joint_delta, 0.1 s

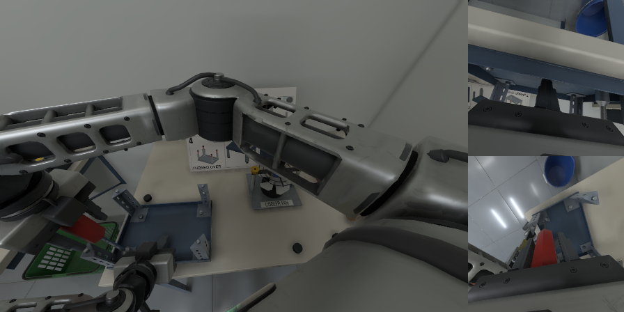R joints 89 -18 -87 75 -92 93 37, 336 174 177, 0 0 -100, 82 -57 0, 46. L joints 64 39 -124 134 -9 -78 101, 318 81 18, 67 -27 -70, 37 93 0, 0. Torso joints 484. Base. Head -26 46. Camera 112 -35 498, 63 -30 -72, -44 -90 0

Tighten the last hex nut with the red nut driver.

R499500500499500500501500 L499499499495505504500500 B500500500 E499499
